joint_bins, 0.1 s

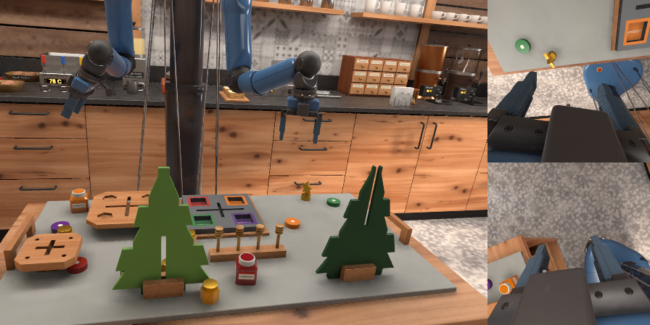R joints -11 -20 128 -30 -107 84, 313 -280 242, 6 -47 -88, -99 -12 0, 66. L joints 45 2 111 0 -113 -45, 333 468 235, 0 0 -100, 0 -100 0, 94. Torso joints 845. Base. Camera 1460 379 541, -94 -6 -34, -9 99 8

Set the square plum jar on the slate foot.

128 128 128 128 128 128 179 128 128 129 128 128 128 255 128 143 126 135
